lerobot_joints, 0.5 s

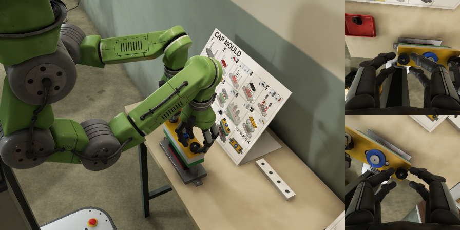R joints 1 -23 66 75 105 165 164, 444 -201 160, 0 0 -100, 51 -86 0, 30, tips 19 -23 147, 18 23 146, -18 23 146, -18 -23 147. L joints -34 -11 87 27 134 129 -101, 450 -55 162, 0 0 -100, 1 -100 0, 30, tips 18 23 147, 18 -23 146, -18 -23 146, -18 23 147. Torso joints 767. Base. Camera 35 -767 920, 37 63 -68, 87 -48 2
{"right_j1.pos": 0.5, "right_j2.pos": -22.8, "right_j3.pos": 65.8, "right_j4.pos": 75.4, "right_j5.pos": 104.9, "right_j6.pos": 165.0, "right_j7.pos": 163.9, "right_grip.pos": 24, "right_thumb_x.pos": 18.5, "right_thumb_y.pos": -23.2, "right_thumb_z.pos": 146.6, "right_index_x.pos": 18.4, "right_index_y.pos": 22.9, "right_index_z.pos": 146.4, "right_middle_x.pos": -18.4, "right_middle_y.pos": 23.3, "right_middle_z.pos": 146.5, "right_ring_x.pos": -18.4, "right_ring_y.pos": -22.9, "right_ring_z.pos": 146.7, "left_j1.pos": -34.5, "left_j2.pos": -11.3, "left_j3.pos": 87.1, "left_j4.pos": 27.0, "left_j5.pos": 133.8, "left_j6.pos": 128.6, "left_j7.pos": -101.2, "left_grip.pos": 23, "left_thumb_x.pos": 18.3, "left_thumb_y.pos": 23.0, "left_thumb_z.pos": 146.7, "left_index_x.pos": 18.4, "left_index_y.pos": -22.6, "left_index_z.pos": 146.3, "left_middle_x.pos": -18.4, "left_middle_y.pos": -23.3, "left_middle_z.pos": 146.4, "left_ring_x.pos": -18.4, "left_ring_y.pos": 22.8, "left_ring_z.pos": 146.8, "t1.pos": 766.8, "forward.pos": 0.0, "left.pos": 0.0, "turn_left.pos": 0.0}

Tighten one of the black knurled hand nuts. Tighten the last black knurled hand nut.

{"right_j1.pos": 11.7, "right_j2.pos": -30.5, "right_j3.pos": 85.9, "right_j4.pos": 62.9, "right_j5.pos": 105.2, "right_j6.pos": 164.7, "right_j7.pos": 152.9, "right_grip.pos": 24, "right_thumb_x.pos": 18.6, "right_thumb_y.pos": -23.3, "right_thumb_z.pos": 146.5, "right_index_x.pos": 18.4, "right_index_y.pos": 22.9, "right_index_z.pos": 146.4, "right_middle_x.pos": -18.4, "right_middle_y.pos": 23.6, "right_middle_z.pos": 146.7, "right_ring_x.pos": -18.4, "right_ring_y.pos": -22.8, "right_ring_z.pos": 146.8, "left_j1.pos": -26.6, "left_j2.pos": -21.2, "left_j3.pos": 90.5, "left_j4.pos": 43.6, "left_j5.pos": 119.6, "left_j6.pos": 148.2, "left_j7.pos": -123.2, "left_grip.pos": 23, "left_thumb_x.pos": 18.9, "left_thumb_y.pos": 23.7, "left_thumb_z.pos": 146.7, "left_index_x.pos": 18.4, "left_index_y.pos": -23.2, "left_index_z.pos": 146.5, "left_middle_x.pos": -18.4, "left_middle_y.pos": -23.3, "left_middle_z.pos": 146.5, "left_ring_x.pos": -18.4, "left_ring_y.pos": 23.1, "left_ring_z.pos": 146.9, "t1.pos": 766.8, "forward.pos": 0.0, "left.pos": 0.0, "turn_left.pos": 0.0}
